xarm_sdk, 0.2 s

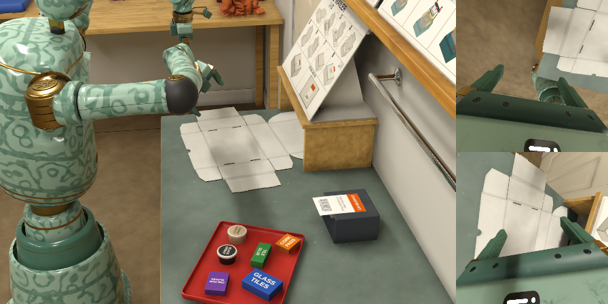R 510 79 155, 42 44 -79, 67 44 60, 110. L 466 338 200, 0 0 -100, 0 -100 0, 110. Base. Camera 337 -1616 933, 12 86 -50, 99 -15 -3
right.set_servo_cartesian([509.9, 79.0, 155.2, 143.1, -6.4, 128.2])
right.set_gripper_position(850)
left.set_servo_cartesian([466.2, 337.8, 199.6, -180.0, 0.2, 0.1])
left.set_gripper_position(850)
base.move(0.0, 0.0, 0.0)

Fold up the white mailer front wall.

right.set_servo_cartesian([485.0, 59.0, 136.5, 156.4, -8.7, 115.6])
left.set_servo_cartesian([465.9, 337.7, 199.6, -180.0, 0.2, 0.1])
base.move(0.2, -0.2, 0.0)
